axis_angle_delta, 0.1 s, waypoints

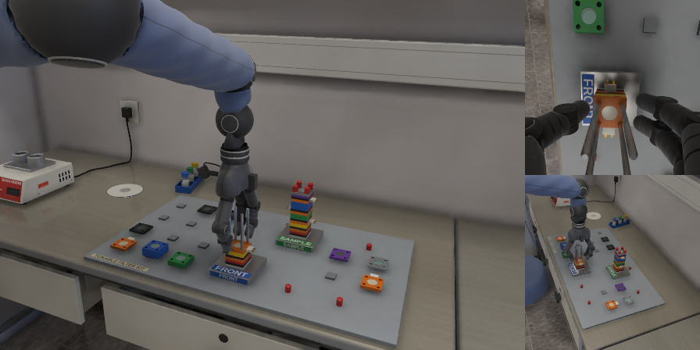R 626 -572 94, 2 0 -100, 92 39 2, 55, tips 0 -40 176, 15 38 178, -15 38 178. Base. Camera 77 -1228 552, 65 68 -34, 73 -68 2

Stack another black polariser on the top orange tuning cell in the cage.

position: -0.6 1.6 0.8; rotation: -0.18 0.39 0.90 1.0; gripper: 5.6; thumb: 0.0 -0.1 0.0; index: 0.0 0.0 0.0; middle: 0.0 0.0 0.0
base: 0.0 0.0 0.0
